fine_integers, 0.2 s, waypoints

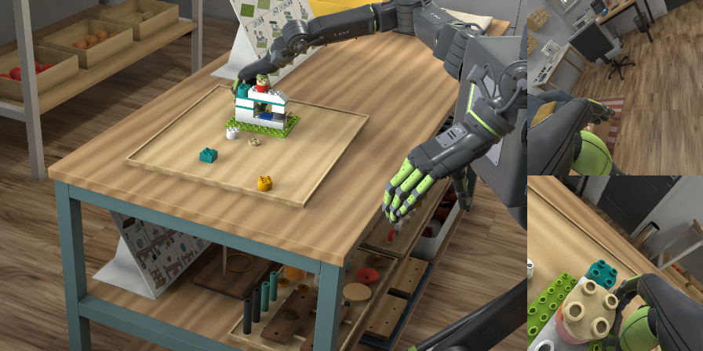R 441 -595 33, 1 3 -100, 87 -50 0, 43, tips 15 17 124, 24 75 125, 6 74 125, -10 40 59, -22 40 53. L 356 354 294, 0 0 -100, -100 0 0, 96, tips 15 12 123, 21 -106 124, 4 -106 125, -13 -107 122, -28 -104 102. Base. Camera 817 1325 912, -19 -85 -49, -98 19 4
44061,-59490,3285,-27034,-15625,-430,4250,1462,1727,12438,2404,7515,12524,567,7439,12456,-995,4004,5852,-2156,3951,5294,35642,35396,29360,22231,-22184,31,9600,1501,1196,12309,2112,-10564,12425,401,-10617,12530,-1257,-10692,12153,-2816,-10435,10223,0,0,0

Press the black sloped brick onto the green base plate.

44092,-59540,3626,-27032,-15620,-437,4394,1532,1727,12435,2399,7490,12527,666,7904,12561,-1000,4032,6213,-2093,3944,5610,35674,35378,29352,22233,-22183,22,9600,1500,1195,12309,2112,-10563,12425,401,-10616,12531,-1257,-10692,12153,-2817,-10435,10224,-1,-4,-2
